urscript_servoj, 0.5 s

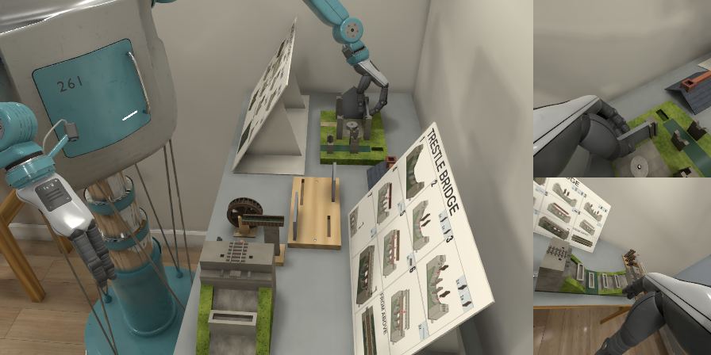R joints 34 39 -37 137 27 -104 53, 405 -188 238, 0 0 -100, 100 0 0, 96, tips 15 -12 123, 21 106 124, 4 106 125. L joints 68 90 -115 68 152 -19 -14, 314 656 82, 8 -39 -92, -72 -66 21, 14, tips 15 -32 125, 21 -61 125, 4 -61 125. Torso joints 412. Base. Camera 955 -299 768, -58 51 -63, 69 73 -4
servoj([0.5935, 0.6806, -0.6417, 2.3848, 0.4655, -1.8170, 0.9292]) # right
rq_move(0) # right
set_thumb([0.015, -0.012, 0.123]) # right
set_index([0.021, 0.106, 0.124]) # right
set_middle([0.004, 0.106, 0.125]) # right
servoj([1.1844, 1.5794, -2.0138, 1.1943, 2.6444, -0.3364, -0.2521]) # left
rq_move(218) # left
set_thumb([0.015, -0.032, 0.125]) # left
set_index([0.021, -0.061, 0.125]) # left
set_middle([0.004, -0.061, 0.125]) # left
set_torso([0.412])
set_base([0.000, 0.000, 0.0000])

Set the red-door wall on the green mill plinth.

servoj([0.5939, 0.6803, -0.6419, 2.3837, 0.4656, -1.8165, 0.9288]) # right
servoj([1.2146, 1.6858, -1.8528, 1.3805, 2.2401, -0.4406, -0.0917]) # left
rq_move(212) # left
set_thumb([0.015, -0.030, 0.124]) # left
set_index([0.021, -0.063, 0.125]) # left
set_middle([0.004, -0.063, 0.125]) # left
